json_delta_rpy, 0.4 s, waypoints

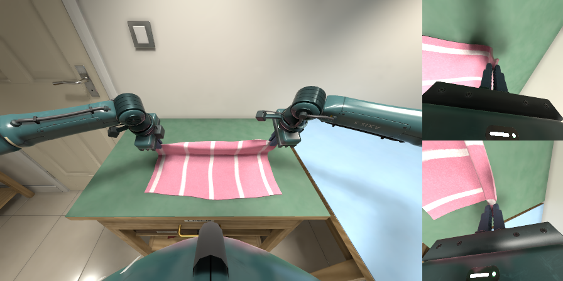R 509 -224 240, 40 0 -92, 92 0 40, 6. L 513 194 223, 40 0 -92, 92 1 40, 6. Base. Head 0 41. Camera 114 0 593, 75 0 -66, 0 -100 0

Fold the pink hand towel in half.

{"right": {"position": {"x": -32.7, "y": -0.1, "z": -14.1}, "rotation": {"roll": -0.3, "pitch": -5.5, "yaw": 0.1}, "grip": 0.07}, "left": {"position": {"x": -29.4, "y": 1.8, "z": -11.7}, "rotation": {"roll": 0.3, "pitch": -5.2, "yaw": 0.1}, "grip": 0.07}, "base": {"forward": -0.2, "left": -0.1, "turn_left": 0.0}}
